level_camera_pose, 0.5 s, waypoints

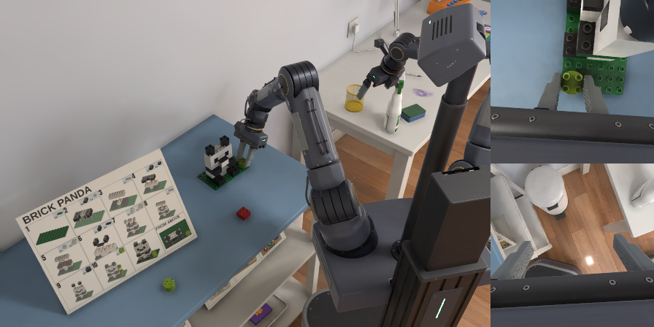R 407 974 1397, -20 92 34, 87 1 49, 110. L -43 1160 1264, -29 91 -29, -70 0 71, 30. Base. Camera 1193, -2 68 73, 100 3 0
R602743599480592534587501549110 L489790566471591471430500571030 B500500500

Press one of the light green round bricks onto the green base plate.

L489792566471591471430500571000
